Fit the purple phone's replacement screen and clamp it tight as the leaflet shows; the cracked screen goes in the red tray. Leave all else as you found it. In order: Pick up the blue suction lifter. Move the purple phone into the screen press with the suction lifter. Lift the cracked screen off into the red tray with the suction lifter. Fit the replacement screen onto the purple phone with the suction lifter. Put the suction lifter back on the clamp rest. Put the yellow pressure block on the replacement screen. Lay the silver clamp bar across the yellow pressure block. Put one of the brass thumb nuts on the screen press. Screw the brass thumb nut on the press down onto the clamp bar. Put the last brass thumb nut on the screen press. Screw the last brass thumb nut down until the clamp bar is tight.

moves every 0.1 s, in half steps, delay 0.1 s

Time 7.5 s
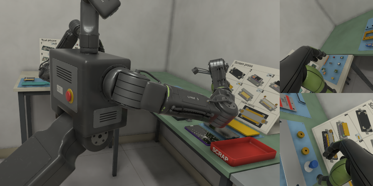C516 R605579519516599504547489587047t515516624i524578625m506578625r490540566l479539559e572560426 L442542583515594530460534415096t515512623i521394624m504394625r487393622l472396602e383567550

hold
hold
hold
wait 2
R502496496 L500494496
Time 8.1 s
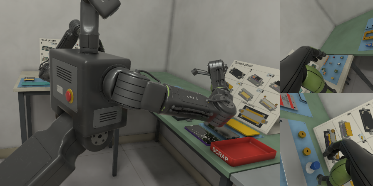C516 R605580519516599503547489587047t515516624i524578625m506578625r490540566l479539559e572560426 L442542583515594530460534415096t515512623i521394624m504394625r487393622l472396602e383567550

R502494496
hold
hold
hold
Re506486492
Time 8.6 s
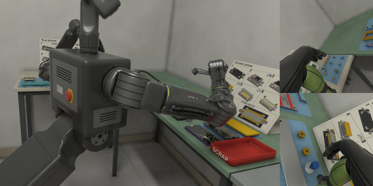C516 R605579519516599503547489587047t515516624i524578625m506578625r490540566l479539559e572560426 L442541583515594530460534415096t515512623i521394624m504394625r487393622l472396602e383567550

Re511468483
Re513456481
R500498498502500500500e511454483
Re509452486
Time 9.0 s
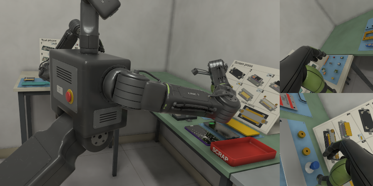C516 R605579519516599503547489587047t515516624i524578625m506578625r490540566l479539559e574552423 L442541583515594530460534415096t515512623i521394624m504394625r487393622l472396602e383567550

Re508450490
R500498496500500500500e506452492
Re502454492 Le500498500
Re500450494
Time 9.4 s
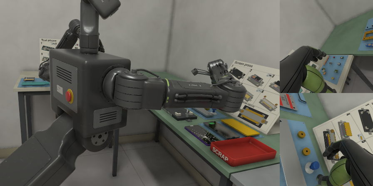C516 R605580519516599504548489587047t515516624i524578625m506578625r490540566l479539559e575542421 L442541583515594530460534415096t515512623i521394624m504394625r487393622l472396602e383567550

Re498448494
Re496452496
hold
hold
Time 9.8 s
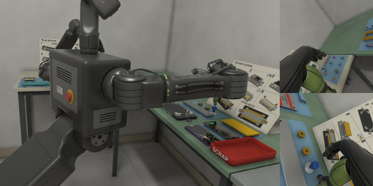C516 R605579519516599504548489587047t515516624i524578625m506578625r490540566l479539559e575532420 L442541583515594530460534415096t515512623i521394624m504394625r487393622l472396602e383567550

hold
hold
R500504500t500502500i500499500m500499500
R498514504t500507500i500497500m500496500r500501498l500500499
R498526508t500504500i500496500m500495500r499500500l500500501
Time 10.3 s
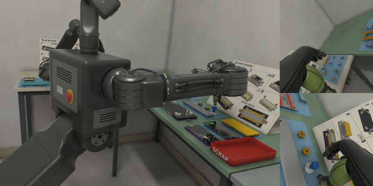C516 R605580519516599504548489587045t515517624i524577625m506578625r490540566l479539559e575533421 L442541583515594530460534415096t515512623i521394624m504394625r487393622l472396602e383567550

R496536508t500504500i500495500m500495500r500500501l500500501
R498540504t500503500i500496500m500495500
R500536502i500496500m500495500e500514506
R500528498t500503500i500496500m500495500e500508502
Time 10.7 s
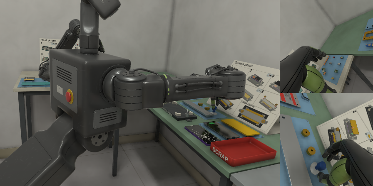C516 R604588521516599504548489587034t515522624i524572625m506571625r490540566l479539560e575537423 L442541583515594530460534415096t515512623i521394624m504394625r487393622l472396602e383567550

R500518498t500503500i500496500m500496500e500506502
R500518496t500503500i500496500e500506500
R500510498t500503500e500506500
R500506498t500501500i500499500m500499500
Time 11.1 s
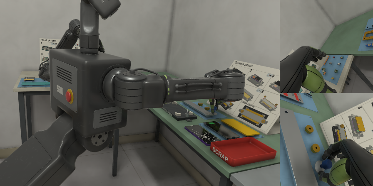C516 R604593521516599504548489587026t515525624i524567625m506566625r490540566l479539560e575538423 L442541583515594530460534415096t515512623i521394624m504394625r487393622l472396602e383567550

Rt500507498i499497499m500495498r500500498l500500498
Rt500502500i500499500m500499500r500500499l500500499
Rt500506499i500497499m500497499r500500498l500500499
Rt500501501i500497501m500497501r500500501l500500501
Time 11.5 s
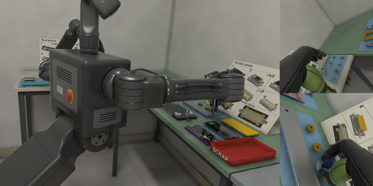C516 R604594521516599504548489587019t515530623i524564625m506564625r490540565l479539559e575539423 L442541583515594530460534415096t515512623i521394624m504394625r487393622l472396602e383567550

Rt500502501
Rt500501501i500497501m500497501
Rt500503500i500495500m500495500
Rt500505500i500494500m500495500
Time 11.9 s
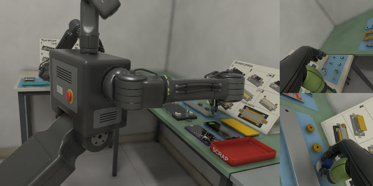C516 R604594521516599504548489587012t516532624i523560626m506559625r490540566l479539560e575539423 L442541583515594530460534415096t515512623i521394624m504394625r487393622l472396602e383567550

Ri500494500m500495500
Rt499499500i500494500m501500500
Rt500505498i500497498m500497498
Rt501513496i499495497m500494497r500500498l500500498
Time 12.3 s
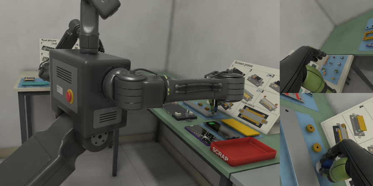C516 R604594521516599504548489587008t515533625i524555626m506556625r490540566l479539560e575539423 L442541583515594530460534415096t515512623i521394624m504394625r487393622l472396602e383567550

Rt502516495r500500497l501500497
Rm499494497
Rt501513496i499495499m499493497r500500497l501501497
Ri498494498r500500497
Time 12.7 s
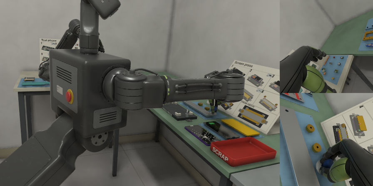C516 R604594521516599504548489587005t516536624i524555625m506556625r490540563l479539556e575539423 L442541583515594530460534415096t515512623i521394624m504394625r487393622l472396602e383567550

Rt501513496m500492497l500500498
Rr500500497l500500498
Rl500500498
R500494498t501514495r500501497l500501498
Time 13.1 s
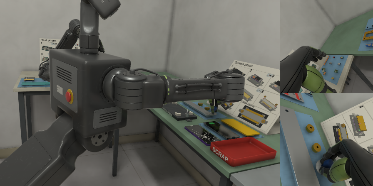C516 R604593521516599504548489587005t516535624i523555625m506556625r491540559l479540553e575539423 L442541583515594530460534415096t515512623i521394624m504394625r487393622l472396602e383567550

R500484498t501515495m500492496l500501498
R500464496
R498442494i499493498r499501499l500501499
R489432477502492498500t500516495
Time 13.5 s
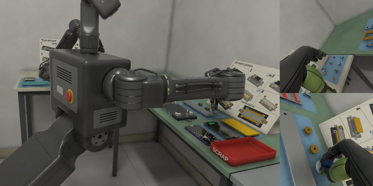C516 R604587521516599504548489587005t516535624i524555625m507556625r490541557l478541552e575536422 L442541583515594530460534415096t515512623i521394624m504394625r487393622l472396602e383567550

R472436449506482494500r499501499e509468428
R458454422508476492500t501517494i498493497m499491496r500501499
R450474408510470492500t501518493m499491495r500502499
R447488404508468494500
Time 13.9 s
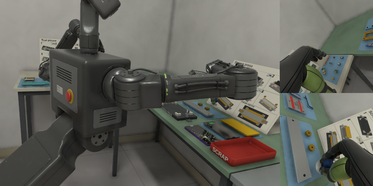C516 R596577507521597512532482593005t516536624i524555625m506556625r490542556l478542551e576532403 L442541583515594530460534415096t515512623i521394624m504394625r487393622l472396602e383567550

R447492402504466494500i498492497
R445496405500466496500
R445500405496468500500
R447504406492468502500e470502409
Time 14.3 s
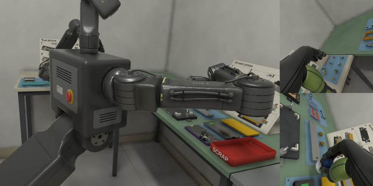C516 R585576487521596518508480598004t516536624i524555625m506556625r490543556l478542551e572535379 L442541583515594530460534415096t515512623i521394624m504394625r487393622l472396602e383567550

R447506406488468503500
R450510408484470505500
R452516412482472505500
R458528428484476505500
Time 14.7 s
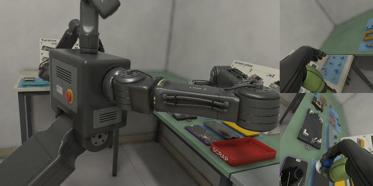C516 R574578468516598513487489599004t516536624i524555625m506556625r490543556l478542551e565537364 L442541583515594531460534415096t515512623i521394624m504394625r487393622l472396602e383567550

R472544453490484504500
R487548477494492504500
R498538492
R500522498498498500500
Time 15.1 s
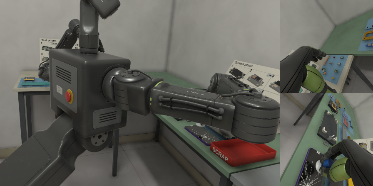C516 R570587461513599509480493598004t516536624i524555625m506556625r490543556l478542551e563539359 L442541583515594531460534415096t515512623i521394624m504394625r487393622l472396602e383567550

hold
R500502500
R502500500
hold
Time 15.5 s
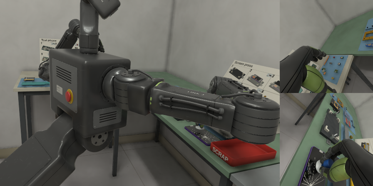C516 R570588461513599509479494598004t516536624i524555625m506556625r490543556l478542551e563540360 L442541583515594531460534415096t515512623i521394624m504394625r487393622l472396602e383567550

R502502500502502500500
R500508502504502498500
R498514502506502496500
R498516502506502496500
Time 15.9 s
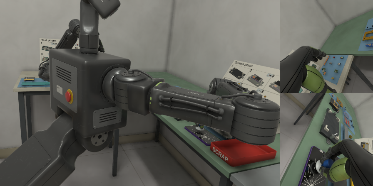C516 R570590461515598511480492598004t516536624i524555625m506556625r490543556l478542551e562540359 L442541583515594531460534415096t515512623i521394624m504394625r487393622l472396602e383567550

R500518500506502498500
R500514500
R500510500
hold
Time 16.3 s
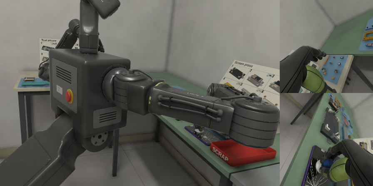C516 R570592462516598514481489598004t516536624i524555625m506556625r490543556l478542551e561541358 L442541583515594531460534415096t515512623i521394624m504394625r487393622l472396602e383567550

R500506500498500500500
R500500500
R500490500
R500476500
R502470500t500517494
